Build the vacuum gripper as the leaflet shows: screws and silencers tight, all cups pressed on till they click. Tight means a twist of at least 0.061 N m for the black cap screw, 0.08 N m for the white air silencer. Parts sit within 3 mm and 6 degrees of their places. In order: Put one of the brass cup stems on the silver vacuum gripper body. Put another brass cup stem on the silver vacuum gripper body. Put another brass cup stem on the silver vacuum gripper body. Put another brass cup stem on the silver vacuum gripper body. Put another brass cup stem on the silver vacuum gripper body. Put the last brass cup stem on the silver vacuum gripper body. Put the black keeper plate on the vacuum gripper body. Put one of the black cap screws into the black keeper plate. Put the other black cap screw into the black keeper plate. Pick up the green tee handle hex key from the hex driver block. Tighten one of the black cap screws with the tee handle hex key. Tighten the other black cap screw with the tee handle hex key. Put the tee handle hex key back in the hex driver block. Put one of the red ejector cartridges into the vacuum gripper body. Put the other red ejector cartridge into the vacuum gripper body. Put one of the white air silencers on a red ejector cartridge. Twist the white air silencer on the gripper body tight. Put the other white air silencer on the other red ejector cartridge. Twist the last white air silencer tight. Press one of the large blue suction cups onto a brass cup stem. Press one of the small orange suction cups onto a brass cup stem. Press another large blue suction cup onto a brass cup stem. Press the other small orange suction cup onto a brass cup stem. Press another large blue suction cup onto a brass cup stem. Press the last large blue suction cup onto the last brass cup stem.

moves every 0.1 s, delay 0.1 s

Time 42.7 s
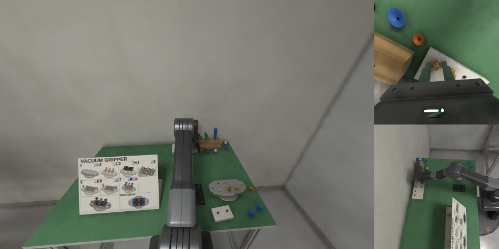C529 R509678467500600500424500435029e492579385

hold
hold
R499495499
R499489499
R501482496
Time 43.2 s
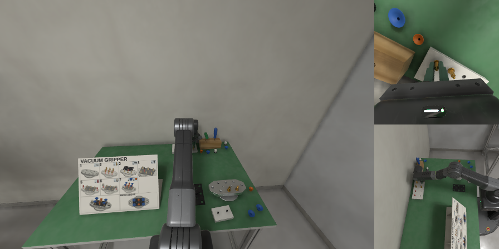C529 R509677467500600500424500435011e492578385

R503477492500501500500
R507478481500502500500
R511483466500503500500
R515489454500503500500
R517493449500503500500
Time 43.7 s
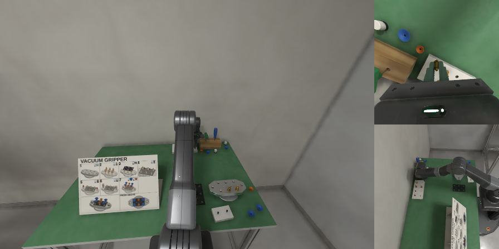C529 R513668456500600500422500437011e494566378

R518496449500504500500
R518497449500504500500
R518497448499504500500
R518497448499504500500
R518497448500504500500
